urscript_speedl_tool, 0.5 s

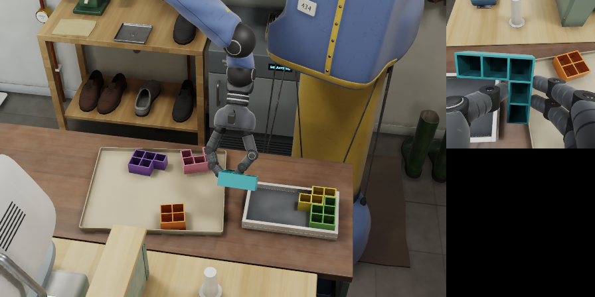R 22 1134 1126, -13 76 -64, -97 4 24, 28, tips 0 -27 176, 15 24 178, -15 23 178. Base. Camera 1266, 0 68 73, 100 -1 0

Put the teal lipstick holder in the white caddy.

speedl(in_tool([0.001, -0.173, 0.024, 0.09, -0.48, -0.04]), a=5)
rq_move(233)
set_thumb([0.000, 0.000, 0.000])
set_index([0.000, 0.000, 0.000])
set_middle([0.000, 0.000, 0.000])
set_base([0.000, 0.000, 0.000])
